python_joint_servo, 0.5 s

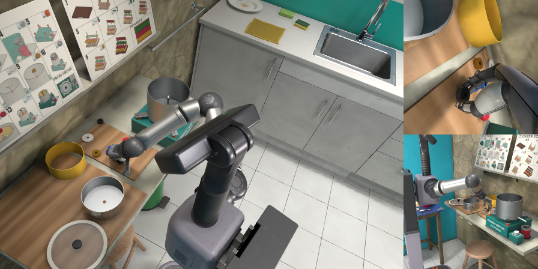R joints 116 43 50 119 -126 -58 66, 498 -116 36, 4 -30 -95, 95 30 -6, 19, tips 12 21 104, 20 53 106, 6 53 105, -8 34 51. Torso joints 754. Base. Camera -66 347 1020, 31 -60 -74, -79 -60 16
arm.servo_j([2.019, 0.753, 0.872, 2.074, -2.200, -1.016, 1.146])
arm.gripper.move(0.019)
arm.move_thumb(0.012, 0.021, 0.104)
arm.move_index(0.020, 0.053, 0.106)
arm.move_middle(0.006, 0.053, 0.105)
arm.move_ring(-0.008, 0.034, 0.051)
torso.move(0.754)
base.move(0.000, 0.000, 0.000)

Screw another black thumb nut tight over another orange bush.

arm.servo_j([2.345, 1.299, 0.706, 2.221, -1.885, -0.824, 0.173])
arm.gripper.move(0.005)
arm.move_thumb(0.013, 0.030, 0.103)
arm.move_index(0.019, 0.048, 0.105)
arm.move_middle(0.005, 0.050, 0.104)
arm.move_ring(-0.008, 0.035, 0.049)
